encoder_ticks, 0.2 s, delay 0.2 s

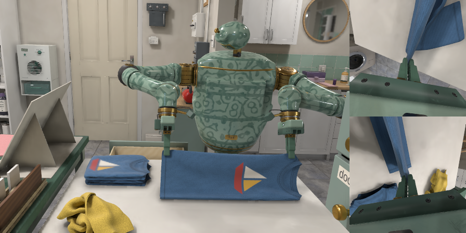R joints 106 53 -100 101 99 -79 -23, 588 -273 947, 38 4 -92, 91 12 39, 4. L joints 84 37 -72 110 98 -118 23, 544 163 947, 37 4 -93, -92 -11 -37, 4. Torso joints 275. Base. Camera 1565 -180 1346, -96 -7 -26, -8 100 3
3250,2652,910,3199,3170,1144,1783,4,2999,2471,1230,3297,3168,706,2305,4,275,0,0,2048

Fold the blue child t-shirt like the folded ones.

3215,2707,904,3290,3063,1195,1830,0,2960,2493,1211,3377,3095,719,2354,0,275,0,0,2048
